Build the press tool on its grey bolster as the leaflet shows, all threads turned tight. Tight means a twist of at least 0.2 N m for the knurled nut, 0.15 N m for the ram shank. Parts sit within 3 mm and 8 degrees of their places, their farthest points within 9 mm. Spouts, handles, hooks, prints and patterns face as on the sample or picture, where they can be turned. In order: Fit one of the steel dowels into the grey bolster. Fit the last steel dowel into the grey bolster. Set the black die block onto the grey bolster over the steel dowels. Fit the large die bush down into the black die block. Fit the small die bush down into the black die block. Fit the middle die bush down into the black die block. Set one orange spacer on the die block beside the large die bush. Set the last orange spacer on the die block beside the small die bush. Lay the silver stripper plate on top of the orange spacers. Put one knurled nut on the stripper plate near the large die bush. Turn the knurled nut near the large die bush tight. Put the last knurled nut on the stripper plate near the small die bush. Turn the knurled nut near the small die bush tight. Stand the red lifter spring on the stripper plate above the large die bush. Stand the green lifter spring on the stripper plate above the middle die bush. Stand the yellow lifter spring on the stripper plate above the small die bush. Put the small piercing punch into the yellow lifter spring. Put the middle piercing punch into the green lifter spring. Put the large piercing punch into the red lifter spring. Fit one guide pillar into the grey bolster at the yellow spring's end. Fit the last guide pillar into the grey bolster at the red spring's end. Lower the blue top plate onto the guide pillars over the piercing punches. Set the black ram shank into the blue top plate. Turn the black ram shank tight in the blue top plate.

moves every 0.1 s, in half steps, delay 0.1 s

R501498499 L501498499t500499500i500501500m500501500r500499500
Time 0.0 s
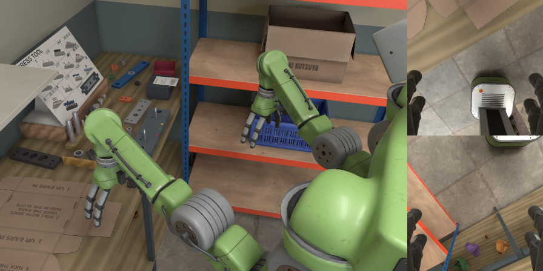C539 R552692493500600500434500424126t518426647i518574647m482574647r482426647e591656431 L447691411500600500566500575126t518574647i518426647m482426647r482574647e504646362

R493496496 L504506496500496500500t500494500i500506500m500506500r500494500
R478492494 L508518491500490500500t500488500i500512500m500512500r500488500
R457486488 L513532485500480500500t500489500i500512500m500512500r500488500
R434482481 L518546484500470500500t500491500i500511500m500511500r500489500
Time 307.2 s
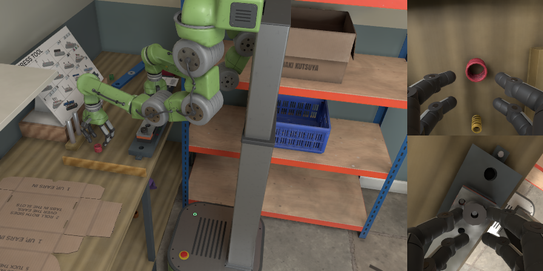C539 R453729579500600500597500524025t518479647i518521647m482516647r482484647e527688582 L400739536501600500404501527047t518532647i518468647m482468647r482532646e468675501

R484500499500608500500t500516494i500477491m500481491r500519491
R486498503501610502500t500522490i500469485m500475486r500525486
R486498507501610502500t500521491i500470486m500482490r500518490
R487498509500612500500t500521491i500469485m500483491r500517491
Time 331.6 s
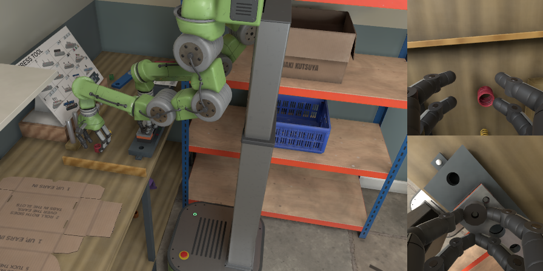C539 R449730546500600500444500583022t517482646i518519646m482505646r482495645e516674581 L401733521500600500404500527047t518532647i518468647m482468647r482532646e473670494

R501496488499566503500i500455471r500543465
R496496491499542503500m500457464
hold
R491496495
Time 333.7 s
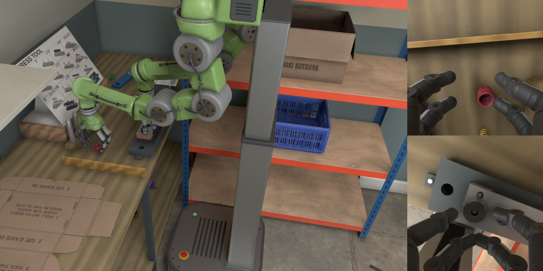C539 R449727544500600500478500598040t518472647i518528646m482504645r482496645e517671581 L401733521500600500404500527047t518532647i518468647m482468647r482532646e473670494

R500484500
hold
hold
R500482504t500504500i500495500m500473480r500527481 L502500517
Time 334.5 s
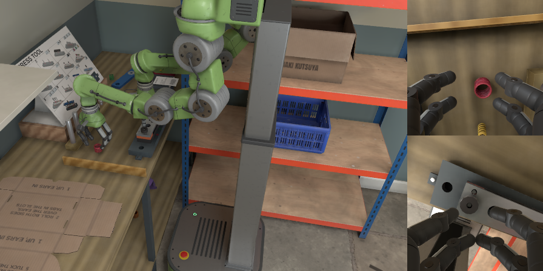C539 R447718550499600502471498596040t518472647i518527647m482518645r482481646e516668581 L400735530501600500404501527047t518532647i518468647m482468647r482532646e469670499

R454500596513462505500m500507501r500493501 L500524531
R455508598515462504500m500502500r500498500 L502518508
R454508596514462502500
R452508597514462502500m500499500r500501500
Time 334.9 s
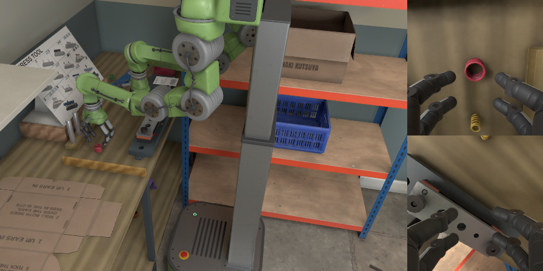C539 R436719571495599510446489584040t518472647i518528646m482530647r482470647e512672581 L400739536501600500404501527047t518532647i518468647m482468647r482532646e468671501

R451508600516462501500 L502498499
R451508600516462501500
R453508599516462501500m500499500r500501500
R453508599518462500500
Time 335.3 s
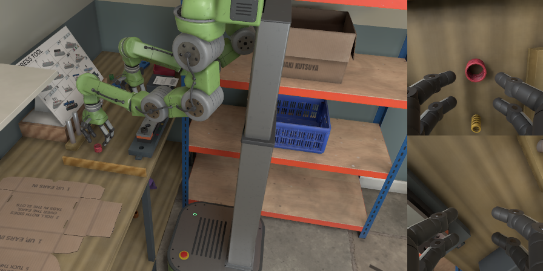C539 R427720589492598517428483567040t518472647i518528646m482529647r482471647e507675581 L400739536500600500404500527047t518532647i518468647m482468647r482532646e468671501

R452508597520464499500
R452508597519464497500
R450508598519462497500
R450508598519462497500
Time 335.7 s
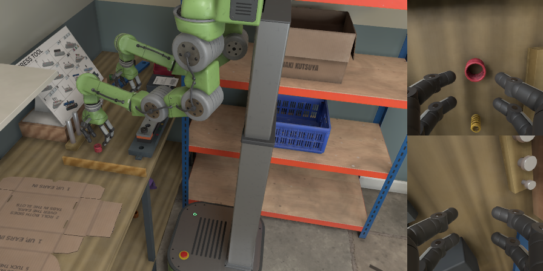C539 R415722614488596526411478539040t518472647i518528646m482529647r482471647e496679585 L400739536500600500404500527047t518532647i518468647m482468647r482532646e468671500

R451508600518464496500
R451508600518464496500
R450506598520464495500
R451506595522464494500
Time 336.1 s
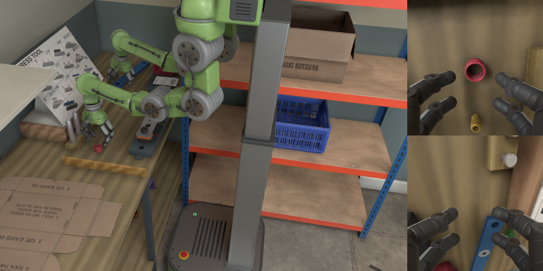C539 R404725635484593534403479511040t518472647i518528646m482529647r482471647e485678592 L400739536500600500404500527047t518532647i518468647m482468647r482532646e468671500

R451508595521464492500
R452508597521464492500
R452506597521466492500
R450506598521466492500
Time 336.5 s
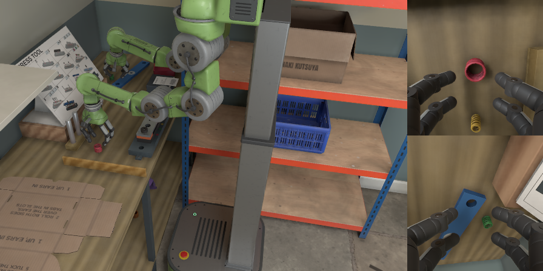C539 R393726657480589542402486483040t518472647i518528646m482529647r482471647e475675600 L400739536500600500404500527047t518532647i518468647m482468647r482532646e468671500

R451508595522466491500
R456520584520470490500
R464532567516476492500
R477538540512484497500
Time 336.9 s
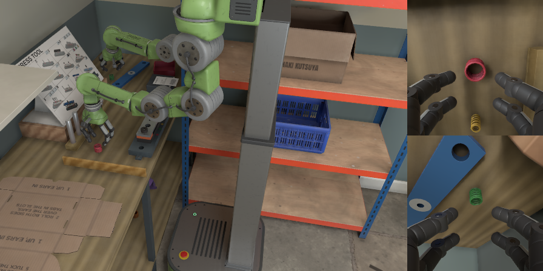C539 R383730677477584549408498461040t518472647i518528646m482529647r482471647e464668610 L400739536500600500404500527047t518532647i518468647m482468647r482532646e468671500

R491536513
R499522498
hold
hold
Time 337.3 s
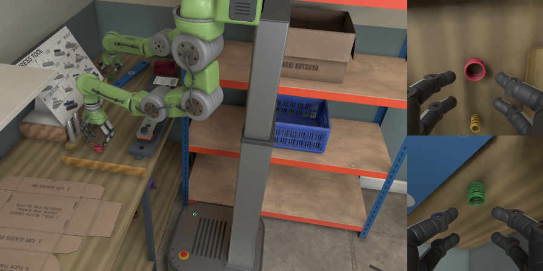C539 R381736681475583551410500456040t518472647i518528646m482529647r482471647e462667612 L400739537500600500404500527047t518532647i518468647m482468647r482532646e468671500

hold
hold
hold
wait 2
R504496498
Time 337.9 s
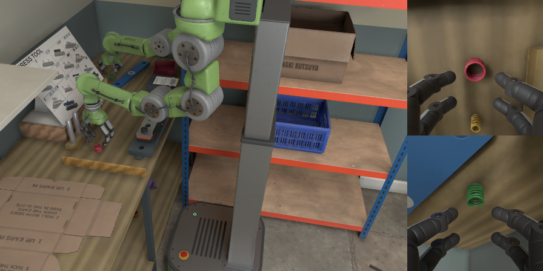C539 R381737680475583551410500456040t518472647i518528646m482529647r482471647e463667612 L400739536500600500404500527047t518532647i518468647m482468647r482532646e468671500

L502506499t500495500i500505500m500506500r500495500
L501518497
L501524497t500495500i500505500m500506500r500495500
L503526496t500495500i500505500m500506500r500495500
L503520496t500495500i500505500m500506500r500495500
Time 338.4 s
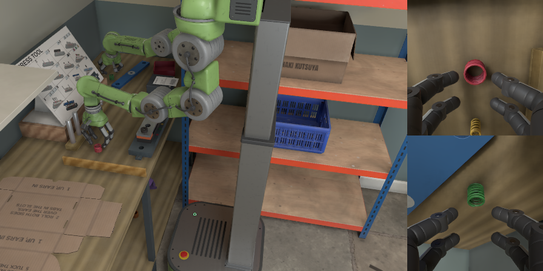C539 R381736681475583551410500456040t518472647i518528646m482529647r482471647e463667612 L400742536501600500404501527038t518527647i518473647m482474647r482528646e468672501

Lt500495500i500506500m500506500r500495500
Lt500495500i500506500m500506500r500495500
Lt500495500i500506500m500506500r500495500
Lt500500499i500501499m500506499r500495500
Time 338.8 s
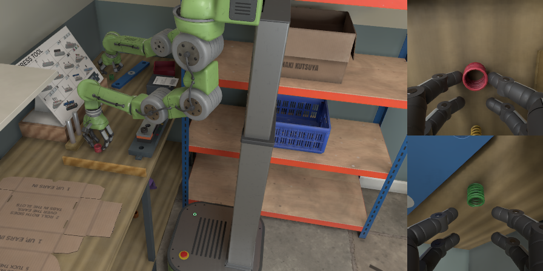C539 R381737680475583551410500456040t518472647i518528646m482529647r482471647e463667612 L400745536501600500404501527028t518521647i518478647m482480647r482522646e468673500

Lt500500499i500500499m500506499r500495500
Lm500506499r500495500
Lm500505500r500495500
Lt500500501m500504500r500495500
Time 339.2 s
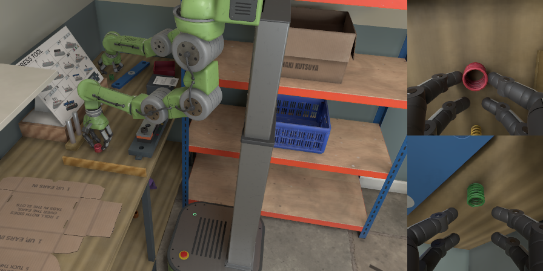C539 R381737681475583551410500456040t518472647i518528646m482529647r482471647e463667612 L400745536500600500404500527029t518522646i518477647m482488646r482515647e468673500

Lm500504500r500495500
Lm500505500r500495500
Lt500500499r500495500
Lm500504500r500495500
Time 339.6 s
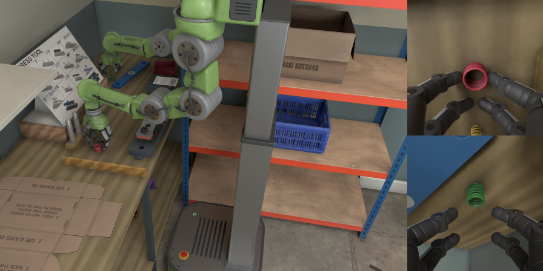C539 R381736681475583551410500456040t518472647i518528646m482529647r482471647e463667612 L400745536500600500404500527029t518522647i518477647m482493646r482510647e468673500

Lr500495500
Lt500495499i500505499m500505498r500496498
Lt500491498i500511497m500509495r500491495
Lt500489497i500514495m500513493r500488493
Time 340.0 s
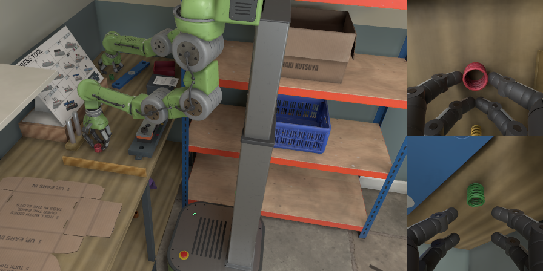C539 R381737681475583551410500456040t518472647i518528646m482529647r482471647e463667612 L400745536500600500404500527028t518522646i518478647m482494647r482507647e468673500

hold
Li500514495m500512494
L502492499
L502482499
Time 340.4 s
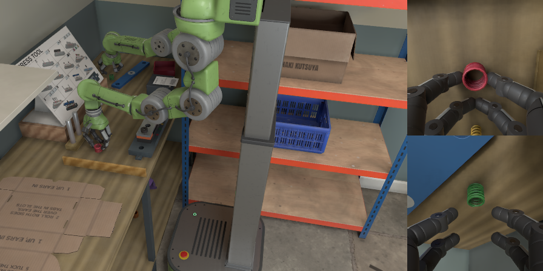C539 R381737681475583551410500456040t518472647i518528646m482529647r482471647e463667612 L400745536500600500404500527025t518520646i518479646m482495646r482507646e468673500

L507466501
L521452506500498500500
L542446517500494500500
L566450530500492500500
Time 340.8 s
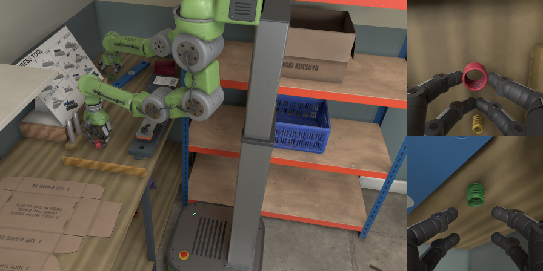C539 R381737681475583551410500456040t518472647i518528646m482529647r482471647e463667612 L401738537500600500404500527025t518520646i518479646m482495646r482507646e469672500

L583456537500490500500
L588462539501490497500
L592464542501488497500
L589466541501488497500
